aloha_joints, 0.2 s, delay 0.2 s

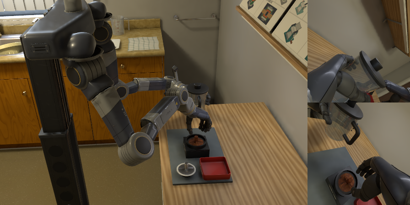R joints 39 44 -89 97 27 -63 29, 479 -34 132, -1 0 -100, 87 50 0, 39, tips 15 19 124, 21 74 125, 4 74 125, -13 74 122, -27 76 110. L joints 15 14 13 63 89 -80 -14, 514 151 177, 1 -100 0, -100 -1 0, 87, tips 14 5 124, 21 -101 125, 4 -93 126, -12 -94 121, -29 -105 102. Torso joints 752. Base. Camera 272 -1165 929, 2 87 -50, 100 -5 -4
[0.264, 0.240, 0.229, 1.094, 1.561, -1.390, -0.246, 0.91, 0.014, 0.005, 0.124, 0.021, -0.101, 0.125, 0.004, -0.093, 0.126, -0.012, -0.094, 0.121, -0.029, -0.105, 0.102, 0.680, 0.762, -1.553, 1.693, 0.477, -1.093, 0.499, 0.41, 0.015, 0.019, 0.124, 0.021, 0.074, 0.125, 0.004, 0.074, 0.125, -0.013, 0.074, 0.122, -0.027, 0.076, 0.110, 0.752, 0.000, 0.000, 0.000]

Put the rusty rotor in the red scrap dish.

[0.264, 0.240, 0.229, 1.097, 1.561, -1.390, -0.243, 0.76, 0.015, -0.007, 0.127, 0.021, -0.095, 0.126, 0.005, -0.083, 0.125, -0.013, -0.094, 0.121, -0.029, -0.105, 0.102, 0.663, 0.743, -1.575, 1.650, 0.440, -1.045, 0.519, 0.41, 0.014, 0.019, 0.124, 0.021, 0.073, 0.125, 0.004, 0.074, 0.125, -0.013, 0.074, 0.122, -0.027, 0.076, 0.110, 0.752, 0.000, 0.000, 0.000]
